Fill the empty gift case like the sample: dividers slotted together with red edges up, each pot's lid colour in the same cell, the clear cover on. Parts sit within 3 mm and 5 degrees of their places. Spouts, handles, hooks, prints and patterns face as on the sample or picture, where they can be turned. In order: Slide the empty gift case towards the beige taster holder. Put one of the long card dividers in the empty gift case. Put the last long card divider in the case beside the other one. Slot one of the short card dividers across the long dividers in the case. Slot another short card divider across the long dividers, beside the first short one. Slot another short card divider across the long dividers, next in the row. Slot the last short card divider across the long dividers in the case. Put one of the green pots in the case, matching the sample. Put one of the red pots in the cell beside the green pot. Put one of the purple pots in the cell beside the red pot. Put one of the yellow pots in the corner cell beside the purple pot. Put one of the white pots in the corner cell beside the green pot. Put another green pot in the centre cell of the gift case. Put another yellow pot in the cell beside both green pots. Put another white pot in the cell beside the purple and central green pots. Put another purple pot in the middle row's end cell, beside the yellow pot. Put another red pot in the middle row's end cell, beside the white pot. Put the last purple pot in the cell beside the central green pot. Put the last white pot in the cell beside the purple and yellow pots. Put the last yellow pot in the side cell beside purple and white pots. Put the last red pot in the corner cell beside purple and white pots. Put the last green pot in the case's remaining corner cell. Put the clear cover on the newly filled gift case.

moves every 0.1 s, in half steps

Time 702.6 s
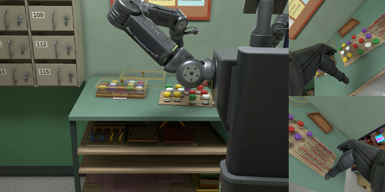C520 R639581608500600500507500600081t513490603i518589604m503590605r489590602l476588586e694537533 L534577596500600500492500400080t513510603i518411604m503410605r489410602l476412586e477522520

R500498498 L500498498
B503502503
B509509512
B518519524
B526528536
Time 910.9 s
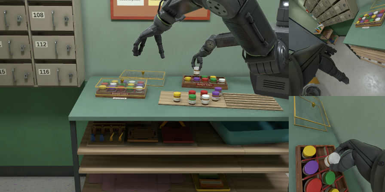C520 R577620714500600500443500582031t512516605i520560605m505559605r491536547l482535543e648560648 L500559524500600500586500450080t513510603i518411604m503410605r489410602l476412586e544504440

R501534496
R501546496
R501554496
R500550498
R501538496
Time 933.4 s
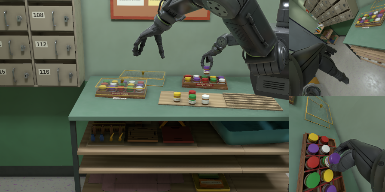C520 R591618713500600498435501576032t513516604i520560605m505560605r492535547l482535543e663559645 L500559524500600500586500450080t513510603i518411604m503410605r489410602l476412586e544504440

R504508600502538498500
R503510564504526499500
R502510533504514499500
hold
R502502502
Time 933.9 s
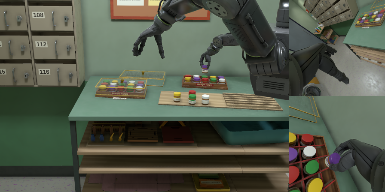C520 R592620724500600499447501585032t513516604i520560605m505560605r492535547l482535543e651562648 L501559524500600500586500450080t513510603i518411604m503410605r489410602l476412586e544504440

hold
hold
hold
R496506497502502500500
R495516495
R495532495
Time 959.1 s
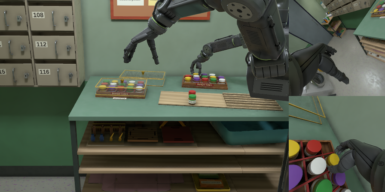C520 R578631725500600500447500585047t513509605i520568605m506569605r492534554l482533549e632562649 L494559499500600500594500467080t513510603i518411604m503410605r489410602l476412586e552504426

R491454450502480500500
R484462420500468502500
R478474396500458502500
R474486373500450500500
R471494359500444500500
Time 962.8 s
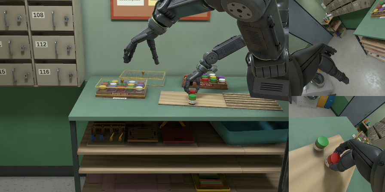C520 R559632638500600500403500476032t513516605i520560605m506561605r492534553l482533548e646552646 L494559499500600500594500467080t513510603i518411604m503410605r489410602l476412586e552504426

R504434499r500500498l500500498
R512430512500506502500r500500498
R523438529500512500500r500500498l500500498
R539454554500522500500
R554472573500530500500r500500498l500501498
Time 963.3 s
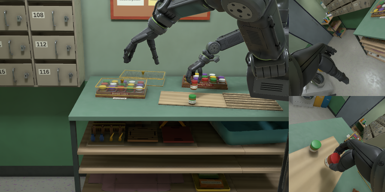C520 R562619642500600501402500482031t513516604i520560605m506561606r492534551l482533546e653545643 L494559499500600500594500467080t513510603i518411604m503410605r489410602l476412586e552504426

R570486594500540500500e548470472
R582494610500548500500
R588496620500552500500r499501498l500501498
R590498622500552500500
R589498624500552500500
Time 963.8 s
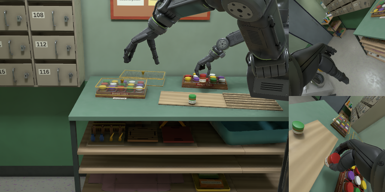C520 R579617666500600500401500516031t513516604i520560605m506561606r492534548l482535543e662539638 L494559499500600500594500467080t513510603i518411604m503410605r489410602l476412586e552504426

R591498624502552500500
R591498624502554498500m499492498r500501499
R591498624502554498500
R591498624502554498500
R589498624502552500500
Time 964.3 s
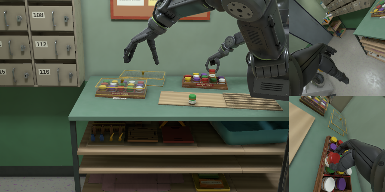C520 R598617693500600500415500553031t513516604i520559605m505560606r491535547l482535543e665539636 L494559499500600500594500467080t513510603i518411604m503410605r489410602l476412586e552504426

R588500622502550498500
R583502615500548498500
R574504599500542498500
R559508578502536500500
R538510550502524498500
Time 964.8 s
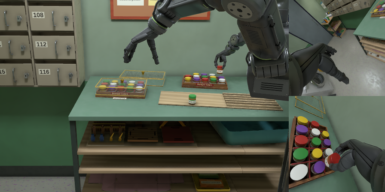C520 R615618717500600499438500578031t513516604i520559605m505560606r491535547l482535543e660543639 L494559500500600500594500467080t513510603i518411604m503410605r489410602l476412586e552504426

R520510526
R508506510
hold
R500500498t499514498r500501500
hold
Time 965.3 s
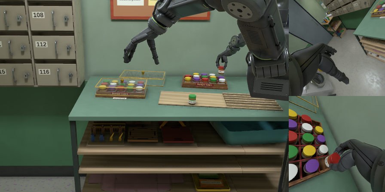C520 R617620721500600500442500582031t513516604i520559605m505560606r491535547l482535543e658545641 L494559499500600500594500467080t513510603i518411604m503410605r489410602l476412586e552504426

hold
R497506495500502500500
R495516493
R495532493
R499544496t502514497i500494499
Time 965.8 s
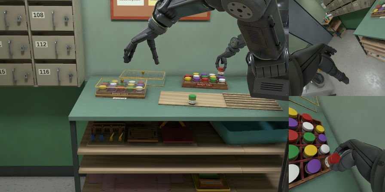C520 R616623720501600500443500582031t512516605i520559605m505560606r492536547l482535543e657546641 L494559499500600500594500467080t513510603i518411604m503410605r489410602l476412586e552504426

R501550496
R500550498
R501536496
R500522498t501511498i499495499m500494498
R502510498t500504500i500498500m500498500
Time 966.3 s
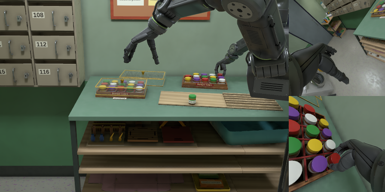C520 R616632720500600500443500582031t513516605i520559605m505560606r492536547l482535543e654550643 L494559499500600500594500467080t513510603i518411604m503410605r489410602l476412586e552504426

Rt500499500i500501500m500501500
Rt500499500i500501500m500501500
Rt500499500i500502500m500502500
R501496496t500498500i500503500m500503500
Rt500495500i500507500m500506500r500499501l500500501
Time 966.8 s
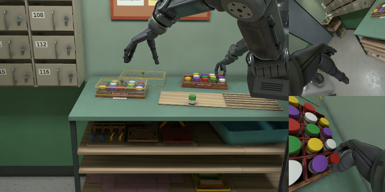C520 R616633720501600500443500582036t512513605i521562606m505563606r492536547l482535543e654550643 L494559499500600500594500467080t513510603i518411604m503410605r489410602l476412586e552504426

Rt500494500i500508500m500507500l501498502
Rt500497500r500498505l500499504
Rr500499504l500499503
R500496498
R500486498i499500500r500500504l500500503
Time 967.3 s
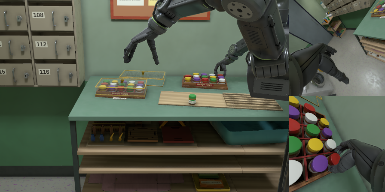C520 R616633720501600500443500582048t512509605i521569606m505569606r492534551l482533546e654550643 L494559499500600500594500467080t513510603i518411604m503410605r489410602l476412586e552504426

R499472494500498500500
R490460478500492500500r500499503
R478454455500484500500r500500502
R462462430500474500500r500500501l501500501
R449474411500466502500l501499501
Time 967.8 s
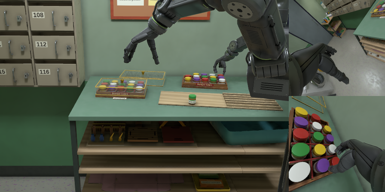C520 R613626714501600500436500577048t512509605i520569606m505570606r492534555l482533549e659545640 L494559499500600500594500467080t513510603i518411604m503410605r489410602l476412586e552504426

R436486393500458502500
R428494379500452502500
R424496370500450502500
R423498366500448500500
R421498364498448500500
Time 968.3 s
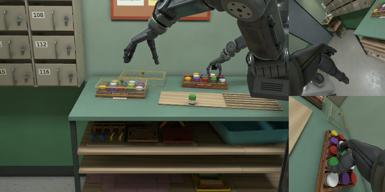C520 R598624689500600501414500552048t512509605i520569606m505570606r492534556l482533550e664539637 L494559499500600500594500467080t513510603i518411604m503410605r489410602l476412586e552504426

R421498364498446500500
R419498363498446502500
R421498366498448502500
R421500366498448502500
R421500366498448502500
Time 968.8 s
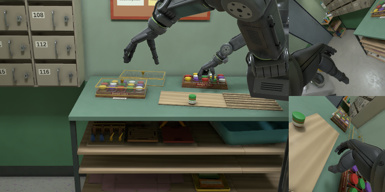C520 R581624661500600501401500515048t512509605i520569606m505570606r492534556l482533550e661538638 L494559499500600500594500467080t513510603i518411604m503410605r489410602l476412586e552504426

R421500364498446502500
R421498364498448502500
R424498368500450500500
R427500377500452500500
R438502393500458500500
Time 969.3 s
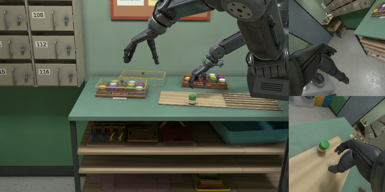C520 R564624633500600501403500477048t512509605i520569606m505570606r492534556l482533550e652546644 L494559499500600500594500467080t513510603i518411604m503410605r489410602l476412586e552504426

R451504414498466502500
R468506441498478502500
R482506466500488502500
hold
hold
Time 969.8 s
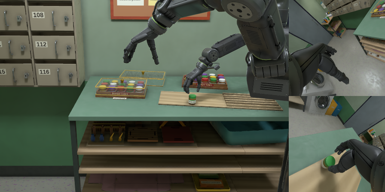C520 R557626621500600500408500461048t512509605i520569606m505570606r492534556l482533550e644553647 L494559499500600500594500467080t513510603i518411604m503410605r489410602l476412586e552504426

hold
hold
R500510500498500500500
R500520500
R500532500
R500536498t500502500i500498500m500496500
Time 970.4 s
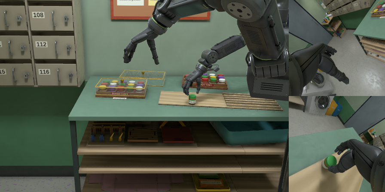C520 R557629621500600499408500461048t512509605i520569606m505570606r492534556l482533550e643554647 L494559499500600500594500467080t513510603i518411604m503410605r489410602l476412586e552504426

R500532498t500504500i500496500m500494500
R502522498i500495500
R502510498t500504500i500495500m500494500
Rt500504500i500494500m500494500
Rt500504500i500494500m500494500
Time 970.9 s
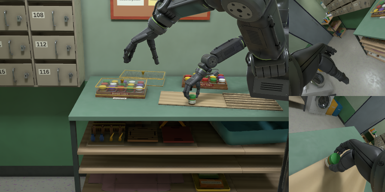C520 R557634620500600499408500461036t513514605i520563606m505561606r492534556l482533550e642556647 L494559499500600500594500467080t513510603i518411604m503410605r489410602l476412586e552504426

Rt500505499i500494499
Rt500500499i500494500m501499499
Rt500504499i500498499m500497498
R500486498t501510499i500497499m500495498r500500498l500500499
R500468498t501515498i500496499m500493498l500500498
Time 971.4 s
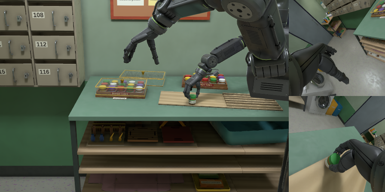C520 R557633620500600499408500461033t513513604i520559605m505559605r492534555l482532550e642556647 L494559499500600500594500467080t513510603i518411604m503410605r489410602l476412586e552504426

R502446500t501512499m500495499r500500497l501500498
R503430505t501510498l501500498
R504430521500508500500t501510498i499495499m500493498r500500498l501500498
R506440544500518498500t501512498i499494499r500500498l500500498
R509458575500530498500t500513498m500492498r500500498l500500498
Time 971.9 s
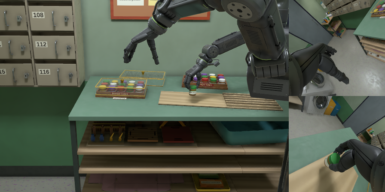C520 R557620624500600500406500465032t513515604i520559606m505559606r492534552l483533546e646550646 L494559499500600500594500467080t513510603i518411604m503410605r489410602l476412586e552504426

R510474601500540500500t500514498r500500498l500500498
R514486626500550500500i499494498r500500498
R516494645500558500500r500500498l500501498e522492492
R517498655502562500500e509498496
R518498660502562500500e500504500
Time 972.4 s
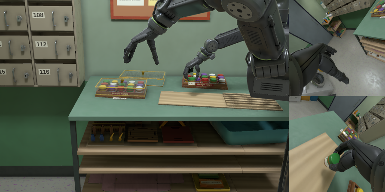C520 R559617651500600499400500501031t513515605i520558605m505559606r492533549l482533544e651546644 L494559499500600500594500467080t513510603i518411604m503410605r489410602l476412586e552504426

R518500660502562500500t501514497r500501499l500501499e491508504
R518498660502564500500
R518498658502564500500
R518498658502564498500
R518500660502564498500r499501499l500501500
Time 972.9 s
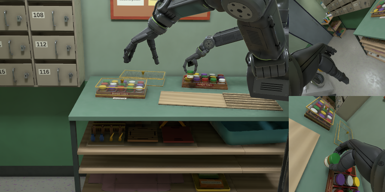C520 R562617686500600498411500546031t513515604i520559605m505559606r492534548l482534543e647549646 L494559499500600500594500467080t513510603i518411604m503410605r489410602l476412586e552504426

R516500659502564498500
R517500655504562501500
R516500649504560501500
R515504629504552501500
R512510604502544498500
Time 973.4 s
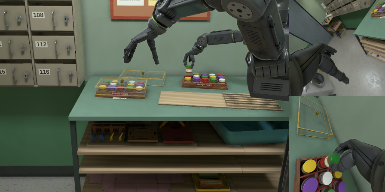C520 R565618719499600499440501580031t513515604i520559605m505559606r491535547l482535543e632560649 L494559500500600500594500467080t513510603i518411604m503410605r489410602l476412586e552504426

R508512567502528498500
R504512533502516498500
hold
hold
hold
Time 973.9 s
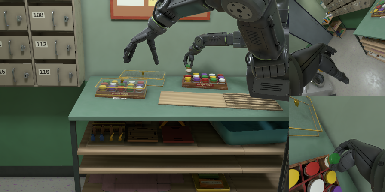C520 R566620728499600499451500587031t513515604i520559605m505559606r491535547l482535543e623564649 L494559499500600500594500467080t513510603i518411604m503410605r489410602l476412586e552504425

R500498498
hold
hold
R499512496502500498500
R497530493
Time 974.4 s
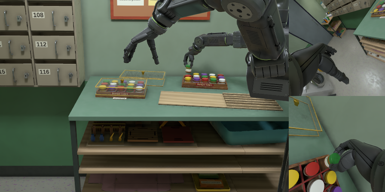C520 R566621728500600500451500587031t513515604i520559605m505559606r491535547l482535543e622564649 L494559499500600500594500467080t513510603i518411604m503410605r489410602l476412586e552504426

R499552494
R499564496
R500554498
R501538496t501510498i499495499m500494498r500501500
R503518496t500503500i500498500m500498500
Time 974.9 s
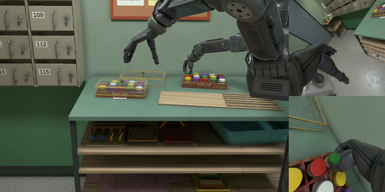C520 R565632728500600500451500587031t513515604i520559605m505559606r491535547l482535543e619570648 L494559500500600500594500467080t513510603i518411604m503410605r489410602l476412586e552504426

Rt500499500i500501500m500501500r500499500
Rt500499500i500501500m500502500r500499500
R500496498t500499500i500502500m500502500
Rt500498500i500503500m500503500
Rt500495500i500507500m500507500r500500501l500499501
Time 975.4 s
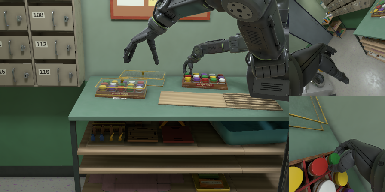C520 R566633728500600500451500587036t513512605i520561605m505562606r491535548l482535543e618570648 L494559499500600500594500467080t513510603i518411604m503410605r489410602l476412586e552504426

Rt500495500i500508500m500508499l500500502
Rt500497500r500499505l500499503
Rt499500500r500499504l501498504
R503496496t500501500l501498504
R503496494r500500502l500500502
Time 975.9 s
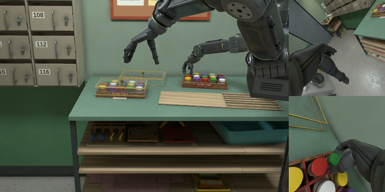C520 R566633728500600500451500587048t513509605i520569605m505569605r492534552l482533547e618570648 L494559499500600500594500467080t513510603i518411604m503410605r489410602l476412586e552504426

R503496492498500500500t500501500r500500502l500500501
Rl500500502
Rr500500502
hold
Rt500503500i499497500m500497500
Rt500505500i499495500m500495500
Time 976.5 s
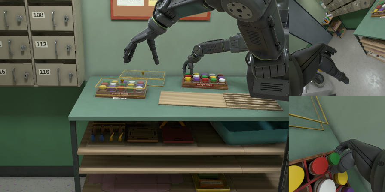C520 R566633727501600499451501587046t513510605i520568605m505569605r492534555l482533550e619570648 L494559499500600500594500467080t513510603i518411604m503410605r489410602l476412586e552504426

Rm500495500
Rt500504500i500495500m500495500
Rt500504500i500495500m500495500
Rt500504500i500495500m500495500
Rt500501500i501500500m500495500
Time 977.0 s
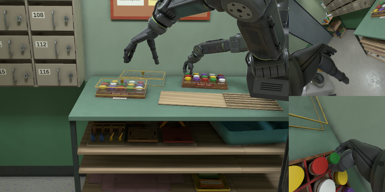C520 R566633727501600499451501587034t513515605i520561605m505561605r492534555l482533550e619570648 L494559499500600500594500467080t513510603i518411604m503410605r489410602l476412586e552504426

R503498496t500502500i500499500m500499500
Rt500507499i500497499m500498499r500500499l500500499
Rt501511498i499495499m500497498r500500497l501500498
Rt500509498i499496499
R502496498i499495499m500496499l501500498
R502494500r500500498l500500498
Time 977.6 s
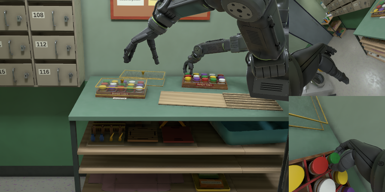C520 R566633727501600499451501587032t513516604i520561605m505561605r492534552l482533548e619570648 L494559499500600500594500467080t513510603i518411604m503410605r489410602l476412586e552504426

R504494501t500509499r500500498
Rm500495499r500500498l500500498
R502498498t501509499r500500498
Rt501507499i500496500m500496499
R500500498t500502500i500499500m500499500r500501500
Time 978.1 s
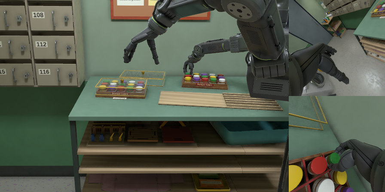C520 R566633728501600499451501587032t513516605i520561605m505561605r492533550l482533545e619570648 L494559499500600500594500467080t513510603i518411604m503410605r489410602l476412586e552504426

Rt500499500i500501500m500501500r500500501l500500501
Rt500499500i500502500m500502500
Rt500498500i500502500m500503500
Rt500498500i500503500m500503500
Rt500495500i500506500m500506500r500500501l500500501
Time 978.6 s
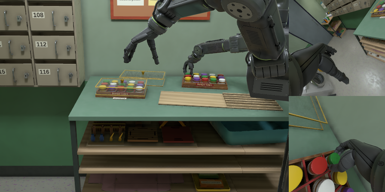C520 R566633728501600499451501587038t513513605i520564605m505564605r492533551l482533546e618570648 L494559499500600500594500467080t513510603i518411604m503410605r489410602l476412586e552504426

Rr500500502
R503496496t500497500m500504500l501499502
Rr500500502
Rr500500502l500500501
R500494498l500500501
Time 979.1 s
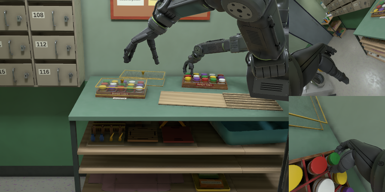C520 R566633728501600499451501587047t512509605i520568605m506569605r492533554l482532548e619570648 L494559499500600500594500467080t513510603i518411604m503410605r489410602l476412586e552504426

R500484498r500500502l500500501
R500468498
R503446496l500500501
R503430496
R503438496
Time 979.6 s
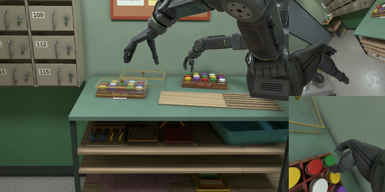C520 R566624728501600499451501587047t512509605i520568605m506569605r492533555l482532550e622567649 L494559499500600500594500467080t513510603i518411604m503410605r489410602l476412586e552504426

R501458496
R500480498
R500490498
hold
hold
hold
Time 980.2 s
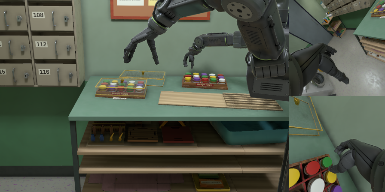C520 R566620728501600499451501587047t512509605i520568605m506569605r492533555l482532550e623565649 L494559499500600500594500467080t513510603i518411604m503410605r489410602l476412586e552504426

hold
hold
B505502500
B514505500
B525509500
B534513501
